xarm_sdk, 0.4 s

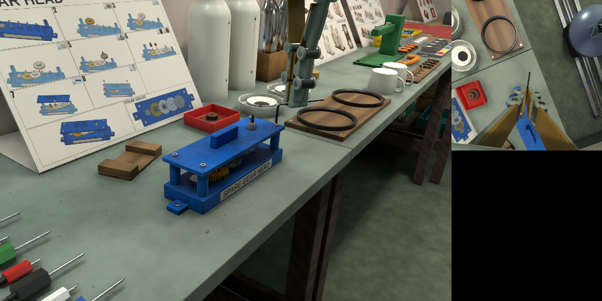R 773 153 125, 0 0 -100, -87 49 0, 2. Base. Camera 464 774 331, 53 -73 -42, -80 -60 4
arm.set_servo_cartesian([772.6, 152.6, 125.1, -179.9, 0.1, -119.3])
arm.set_gripper_position(12)
base.move(0.0, 0.0, 0.0)

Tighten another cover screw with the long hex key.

arm.set_servo_cartesian([772.6, 152.5, 126.8, -180.0, 0.0, -118.7])
arm.set_gripper_position(2)
base.move(0.0, -0.1, 0.0)
